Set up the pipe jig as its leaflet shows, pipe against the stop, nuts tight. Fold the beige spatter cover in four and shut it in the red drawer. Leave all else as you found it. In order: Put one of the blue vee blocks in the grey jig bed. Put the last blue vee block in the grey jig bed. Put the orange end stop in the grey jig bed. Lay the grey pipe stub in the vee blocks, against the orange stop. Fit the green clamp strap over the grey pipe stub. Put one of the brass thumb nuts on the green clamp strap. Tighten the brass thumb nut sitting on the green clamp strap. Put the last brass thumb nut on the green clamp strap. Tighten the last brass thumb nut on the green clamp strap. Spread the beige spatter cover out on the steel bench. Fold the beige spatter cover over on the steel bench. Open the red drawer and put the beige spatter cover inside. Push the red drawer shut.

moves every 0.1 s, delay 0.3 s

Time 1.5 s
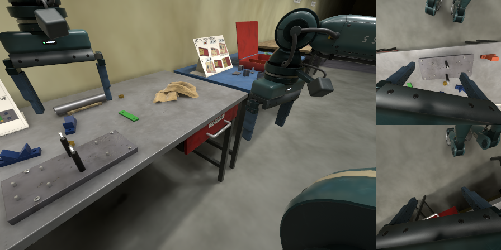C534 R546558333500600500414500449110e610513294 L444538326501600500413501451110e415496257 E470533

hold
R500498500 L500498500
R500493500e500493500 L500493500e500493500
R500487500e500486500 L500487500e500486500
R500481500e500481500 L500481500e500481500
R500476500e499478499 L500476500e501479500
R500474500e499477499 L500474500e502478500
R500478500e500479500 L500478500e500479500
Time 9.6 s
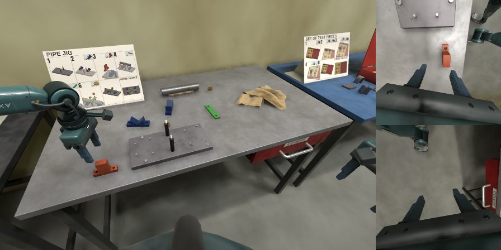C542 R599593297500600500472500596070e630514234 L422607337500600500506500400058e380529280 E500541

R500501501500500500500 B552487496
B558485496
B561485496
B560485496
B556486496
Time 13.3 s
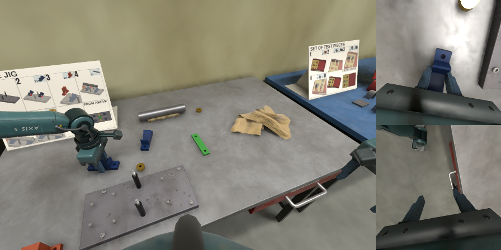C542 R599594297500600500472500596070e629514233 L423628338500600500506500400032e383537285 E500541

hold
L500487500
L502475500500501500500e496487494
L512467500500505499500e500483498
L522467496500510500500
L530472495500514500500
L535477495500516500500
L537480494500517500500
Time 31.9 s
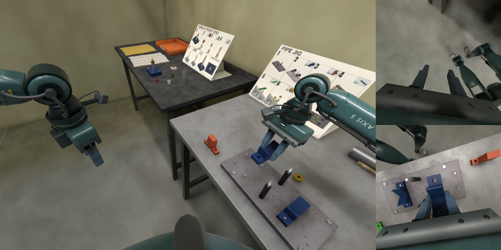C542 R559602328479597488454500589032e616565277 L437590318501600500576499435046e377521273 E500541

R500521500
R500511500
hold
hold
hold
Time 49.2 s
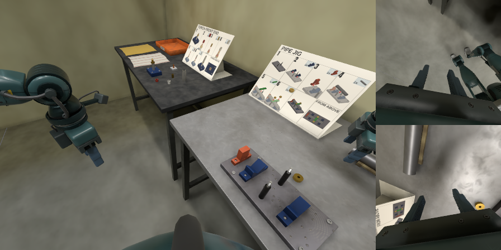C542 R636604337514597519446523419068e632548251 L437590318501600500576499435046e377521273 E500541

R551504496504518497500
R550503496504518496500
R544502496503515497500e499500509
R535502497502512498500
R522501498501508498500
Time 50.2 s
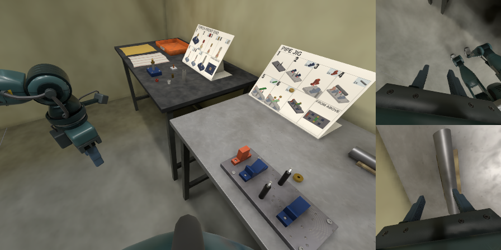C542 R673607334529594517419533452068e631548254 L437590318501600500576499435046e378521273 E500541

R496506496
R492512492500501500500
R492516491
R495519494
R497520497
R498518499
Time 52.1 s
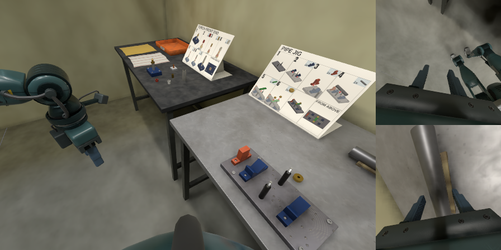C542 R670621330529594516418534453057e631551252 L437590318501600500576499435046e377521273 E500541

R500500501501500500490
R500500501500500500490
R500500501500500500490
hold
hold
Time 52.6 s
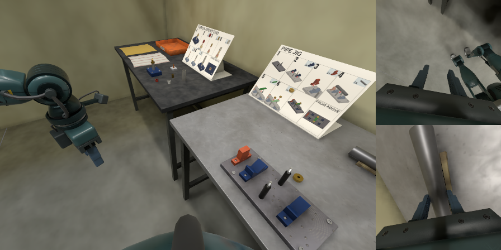C542 R670621330529594516418534454042e631551252 L437590318501600500576499435046e378521273 E500541

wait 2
R500487500
R497475501
R483467501499498501500
R465468501498496503500
R454475502497495504500
R450483502497495504500
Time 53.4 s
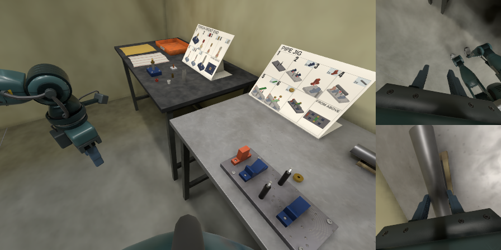C542 R669615330529594516418533453042e632548250 L437590318500600500576499435046e377521273 E500541

R448486503497494504500
R448485502496494504500
R447485502496495504500
R447486503497495505500
R447486503497494505500
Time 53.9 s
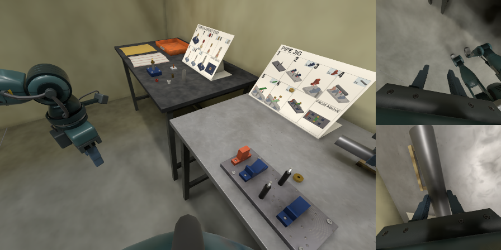C542 R644605332520597513421524443042e632547249 L437590318500600500576499435046e377521273 E500541

R448486502496494504500
R448485503496494504500e494503520
R448485503497494505500e493503521
R447485502497494505500e492504522
R448486501496494504500e490506524
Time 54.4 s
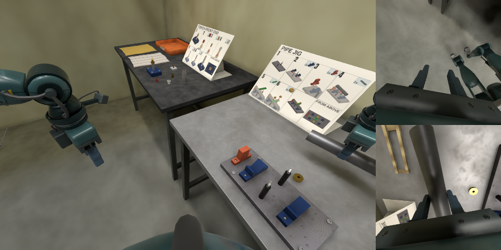C542 R616598333512599508426514434042e630549257 L437590318500600500576499435046e377521273 E500541

R449486502496494504500e487505528
R450486502497495504500e487504526
R457487502498496503500
R467490501498496503500
R482494500
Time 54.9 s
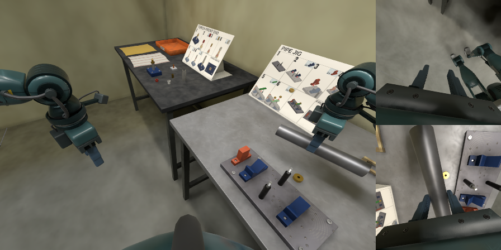C542 R589592334503600502433504426042e624551270 L437590318500600500576499435046e377521273 E500541

R494497500
hold
hold
R500498500499500500500
B501503497
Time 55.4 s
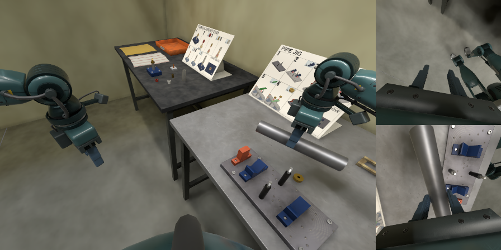C542 R577589334499600500436500423042e621552275 L437590318500600500576499435046e377521273 E500541

B501507493
B502513488
R499497499 B504518483
B505523478
B506527474
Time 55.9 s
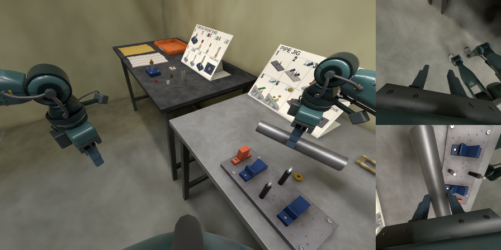C542 R577589334499600499436499423042e621552276 L437590318500600500576499435046e377521273 E500541

B507530471
B507533469
B507535467
B508536465
B509537464
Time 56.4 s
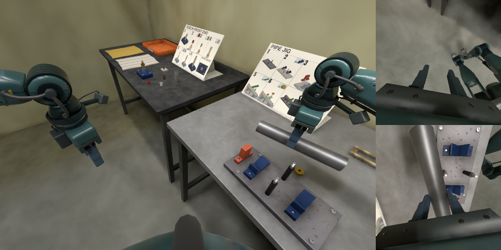C542 R577589334499600500436499423042e621552275 L437590318500600500576499435046e377521273 E500541

B508536465
B508535466
B507533468
B507531471
B506527474
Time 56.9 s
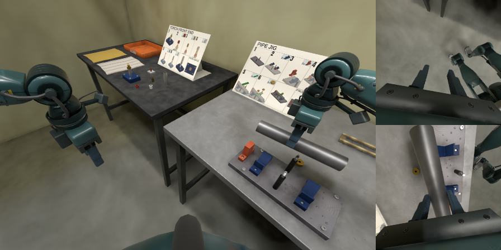C542 R577589334499600500436499423042e621552276 L437590318501600500576499435046e378521273 E500541

B505523478
B504519482
B503514486
B502509491
hold
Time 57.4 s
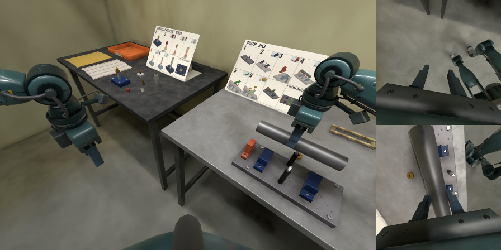C542 R577589334499600499436499423042e621552276 L437590318501600500576499435046e377521273 E500541

hold
hold
R500505498
R501513497
R501521497499501499500
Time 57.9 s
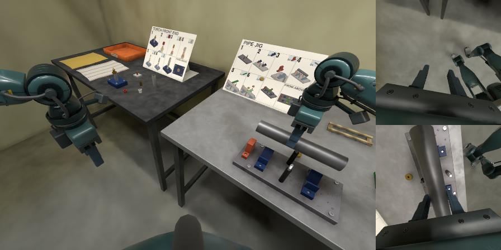C542 R577589334499600499436499423042e621552276 L437590318501600500576499435046e377521273 E500541

R501526497
R500530498
R501529499
R501524499
R500518499
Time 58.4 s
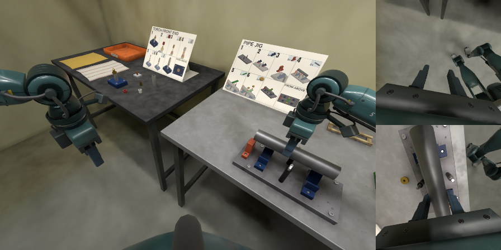C542 R577602333500600499436499424042e622556273 L437590318501600500576499435046e377521273 E500541

R499515498
R499517498
R499515498
hold
hold
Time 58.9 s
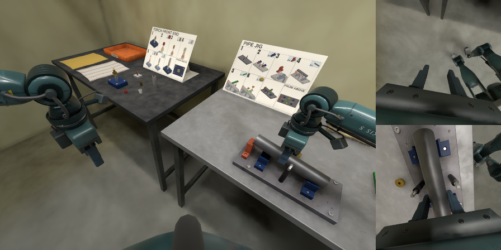C542 R578609334500600500436500423042e622558273 L437590318501600500576499435046e378521274 E500541

hold
R498510498
R497512499
R495514500
R494513501
R493512501
R493510501
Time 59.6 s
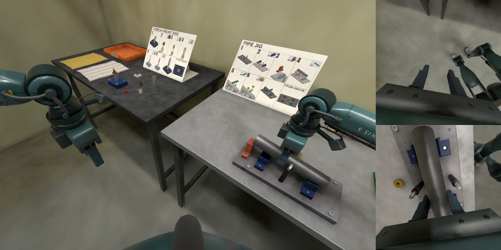C542 R578610334501600500436501423042e621559273 L437590318501600500576499435046e378521274 E500541

R493510501
R501498500500500500500
R502496499
hold
hold
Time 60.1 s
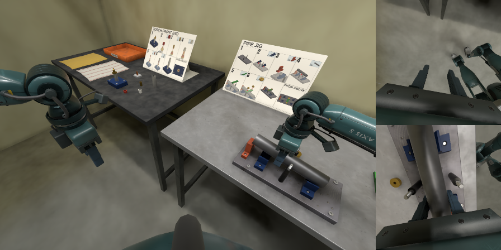C542 R576612335501600500436500423042e620560274 L437590318501600500576499435046e377521274 E500541

hold
hold
R502497498
R504497496
R506498495499500499500
R506499495498500498500
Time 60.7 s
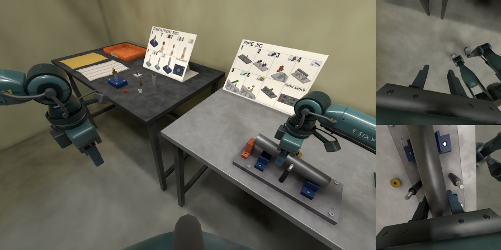C542 R577612334501600500436500423042e621560273 L437590318501600500576499435046e377521273 E500541

R504503496496500496500
R502506498495500494500
R500507500495500493500
R499507501496500493500
R499506500496500495500
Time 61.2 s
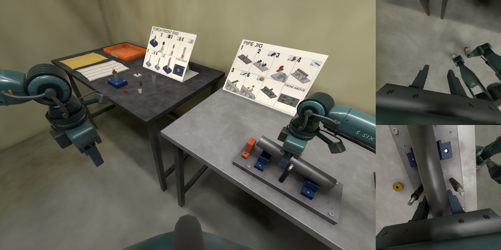C542 R579613332504600496436500423042e620560274 L437590318501600500576499435046e377521273 E500541

R500504500497500496500
hold
R500499499499500499500
hold
hold
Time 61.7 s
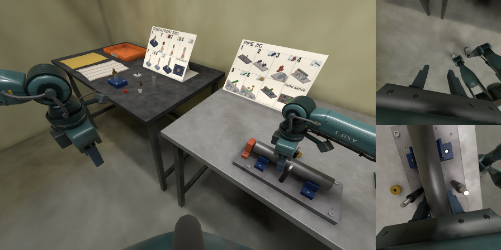C542 R579617332514598489436500423042e617562278 L437590318501600500576499435046e377521273 E500541

R499498501
R497499502
R496499503
R495499503
R495499504
R495499504
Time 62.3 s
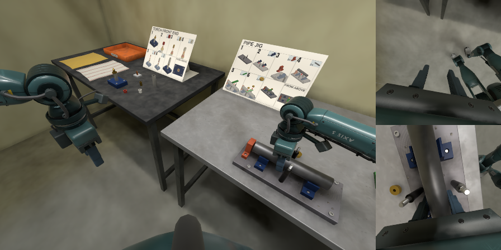C542 R579618333514598488436500423042e616562279 L437590318501600500576499435046e377521273 E500541

R494498505
R499498500500500500500
hold
hold
hold
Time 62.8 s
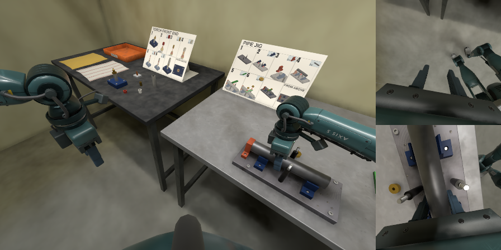C542 R578618334514598488436500423042e615563280 L437590318500600500576500435046e377521274 E500541

hold
hold
R500498500500500500500
hold
hold
hold
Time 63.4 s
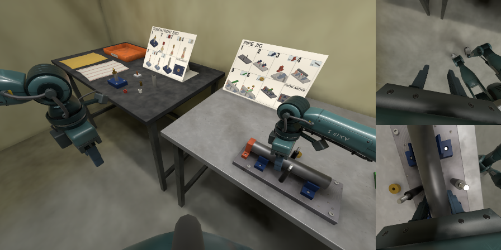C542 R578618333514598488436500423042e615562280 L437590318501600500576499435046e377521273 E500541

R500500500500500500514
hold
hold
hold
R500498500
R499486500501500501500
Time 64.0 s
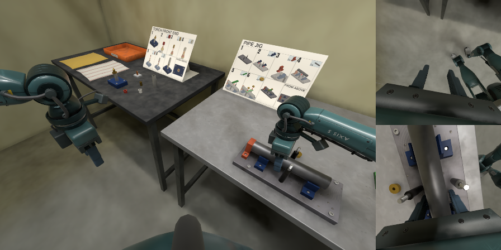C542 R578618334514598488436500423056e615562280 L437590318501600500576499435046e378521273 E500541

R499473500
R500460500
R502455499500498500500
R510463498500494500500
R518477497500490501500
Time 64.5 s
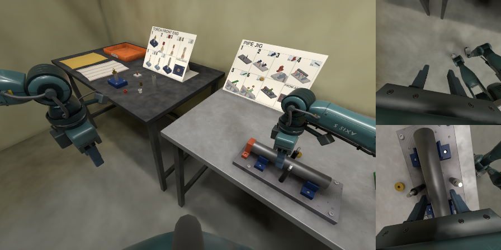C542 R578607334513598489436500423056e616559280 L437590318501600500576499435046e377521273 E500541

R526491496500486501500
R529500495500483502500
R530504495500482502500
R531505495501482502500
R531505495501482501500
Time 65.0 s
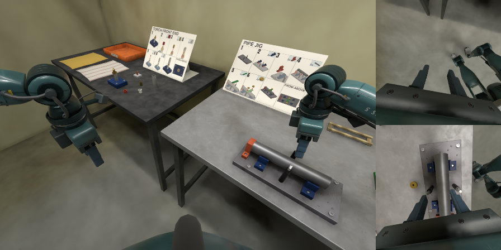C542 R588596332513599492453500412056e622553274 L437590318501600500576499435046e377521273 E500541

R531505495500482501500
R531505495500482502500
R531504495501482502500
R531504494501482502500
R530504494500482501500
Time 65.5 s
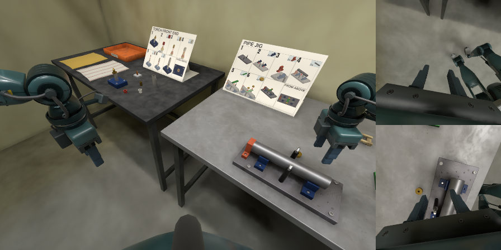C542 R605599329512599498485500401056e629550261 L437590318501600500576499435046e378521273 E500541

R530505495500483501500
R531505495500482502500
R531505494499482502500
R530504494499482501500
R530504494499482501500
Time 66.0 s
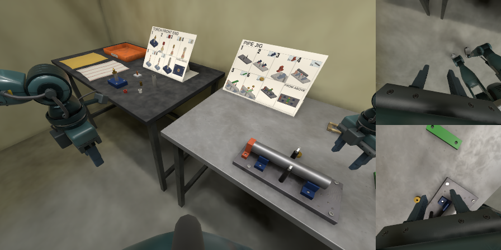C542 R621601326508600502518501402056e632547251 L437590318501600500576499435046e377521273 E500541

R531504494499482501500
R531505494499482502500
R531505494499482502500
R531504494499482501500
R530504494499482501500
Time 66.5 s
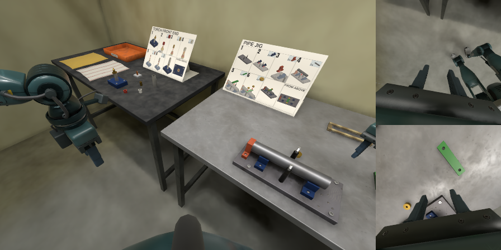C542 R638604323504600503549500413056e633545247 L437590318501600500576499435046e377521273 E500541

R530505494499482501500
R529505494498482501500
R525503495499485501500
R519502496499489501500
R510501498500494500500
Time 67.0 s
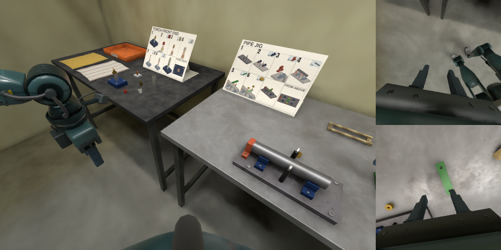C542 R654606320500600501575501434056e633545247 L437590318501600500576499435046e377521273 E500541

hold
hold
hold
hold
R499510499
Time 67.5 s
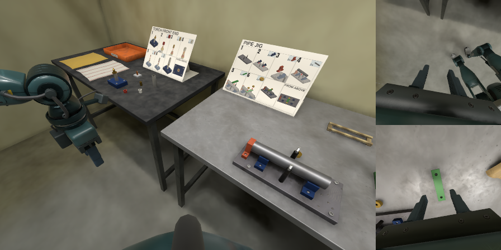C542 R659607319499600501581501442056e633546248 L437590318501600500576499435046e378521273 E500541

R498520499
R497529499
R497533498500501500500
R498532498
R498527499
R498521500
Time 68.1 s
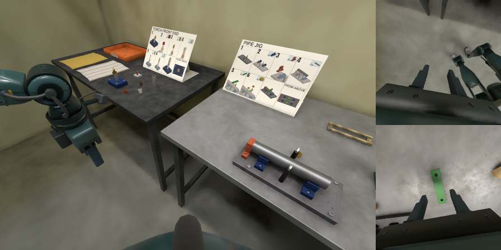C542 R658616319499600501581501442056e632548249 L437590318501600500576499435046e377521273 E500541

R500514500
R500507500
hold
hold
R500504500
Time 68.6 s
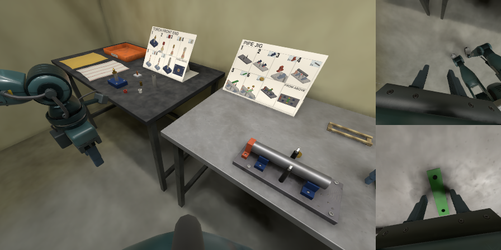C542 R658628318499600501581501441056e632551250 L437590318501600500576499435046e378521273 E500541

R500505500499500500460
R500505500499500500460
R500505500500500500460
R500505500500500500460
R500506500500500500460
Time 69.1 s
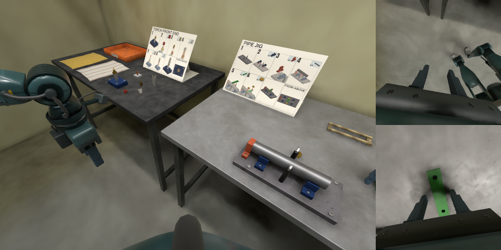C542 R658628319499600501581501441050e632551251 L437590318501600500576499435046e378521274 E500541

hold
hold
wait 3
R499493501
R497481502
R487469506
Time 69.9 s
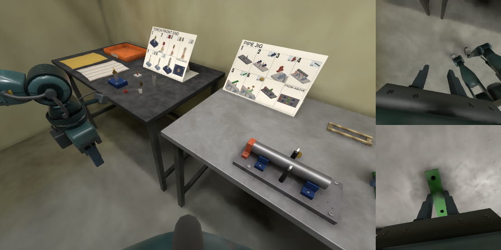C542 R658628318499600501581501441028e632551251 L437590318501600500576499435046e378521274 E500541

R473467509
R464472513500501500500
R460478516
R458481516500501500500
R456481516500501500500e498499511
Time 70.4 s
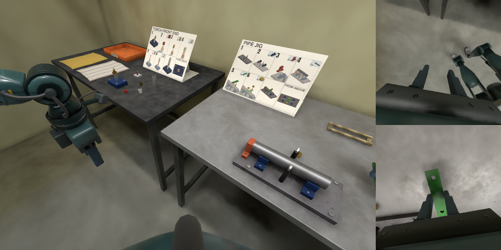C542 R648615322500600501580501441027e632547248 L437590318501600500576499435046e378521273 E500541

R457481516500501501500e497499514
R457480517500502501500
R457481516
R457481516500501500500
R457482513
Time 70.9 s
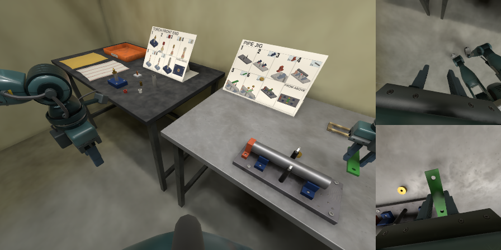C542 R625604330499600501579501439027e631548255 L437590318501600500576499435046e377521273 E500541

R455484510500501500500
R454487502500501501500
R453491494500501501500
R454495486
R457499482500501500500
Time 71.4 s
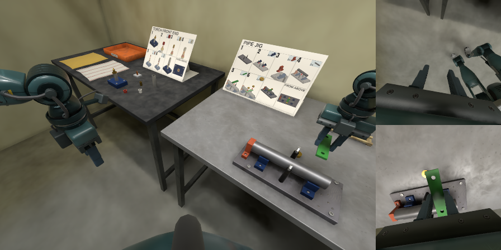C542 R601596336500600501578501437027e627550265 L437590318501600500576499435046e378521273 E500541

R469506486
R482510492500501501500
R492508497
hold
hold
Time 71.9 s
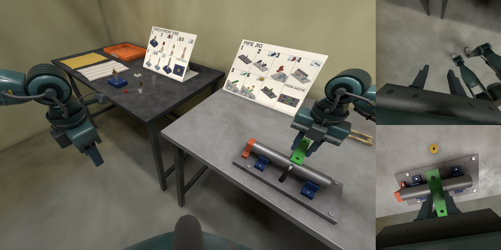C542 R582597329500600501577501436027e626552267 L437590318501600500576499435046e378521273 E500541

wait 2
R501501500
R502503500500499499500
R502504500
R501505500500500499500
R501505500500500499500
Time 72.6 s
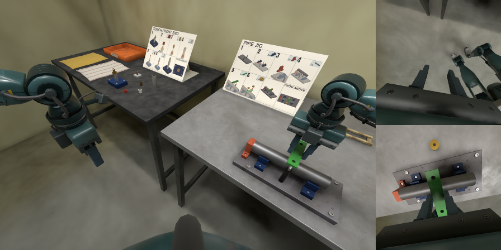C542 R582598329500600501577501436027e626552267 L437590318501600500576499435046e377521273 E500541

R500505500
R500505500
R500505500
R500505500
R500505500
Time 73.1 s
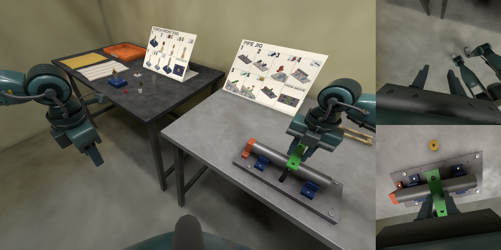C542 R583601329501600501577500436027e625553267 L437590318501600500576499435046e377521273 E500541

R500505500
R500505500
R500505500
R500505500
R500505500
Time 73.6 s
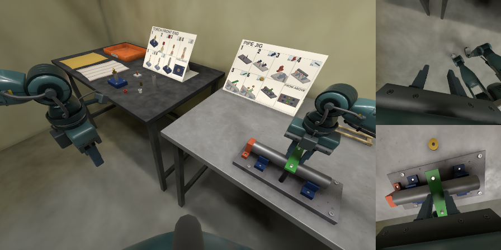C542 R583604329501600501577500436027e625554267 L437590318501600500576499435046e377521273 E500541

R500505500
R500505500
R500505500
R500500500
hold
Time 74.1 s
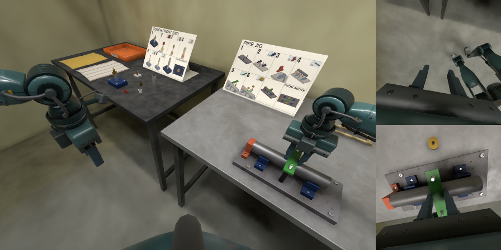C542 R583606329501600501577500436027e625555267 L437590318501600500576499435046e378521274 E500541

hold
hold
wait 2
R500500500500500500514
hold
hold
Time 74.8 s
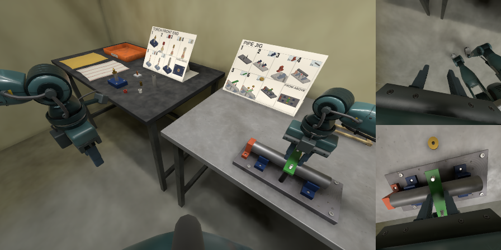C542 R583606329501600501577500436027e625555267 L437590318501600500576499435046e377521273 E500541

hold
R500497500
R500486500
R503478503500501500514
R512480512499505500500
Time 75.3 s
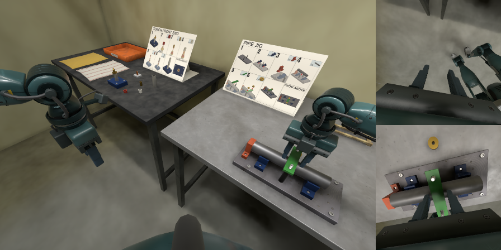C542 R583606329501600501577500436041e625555267 L437590318501600500576499435046e377521273 E500541

R522489522499509500500
R529502528500511500500
R532512530500512500500
R533516530500513500500
R531516529500512500500
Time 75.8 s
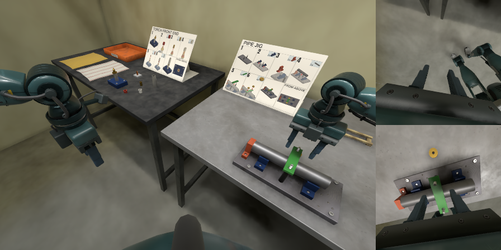C542 R589598336501600500571500429055e624553270 L437590318501600500576499435046e378521273 E500541

R527513525500510499500
R520510519500507499500
R510505510
R503501503501501500500
R500500500
